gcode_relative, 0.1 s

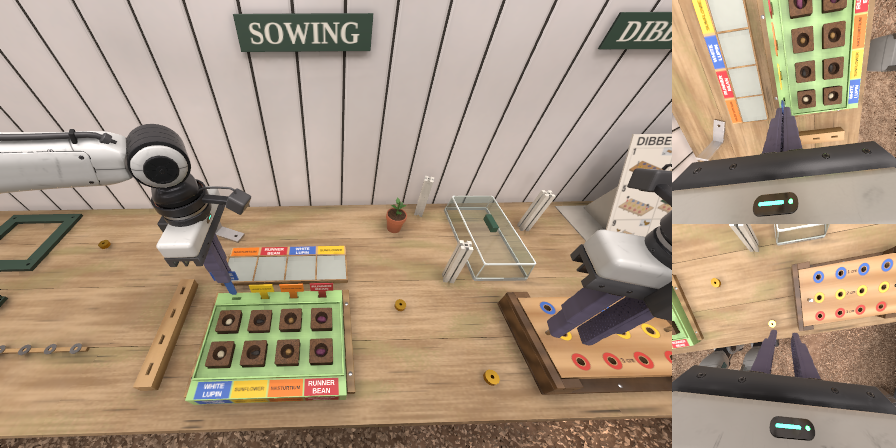R 299 -330 195, 0 0 -100, -28 -96 0, 27. L 433 216 129, 0 0 -100, -100 -4 0, 1. Base. Head 0 46. Camera 151 0 560, 69 0 -72, 0 -100 0

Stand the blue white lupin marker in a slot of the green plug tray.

T2 G91 G1 X-0.2 Y-0.3 Z-0.9 A0.3 B-0.1 C0.1 S0.3
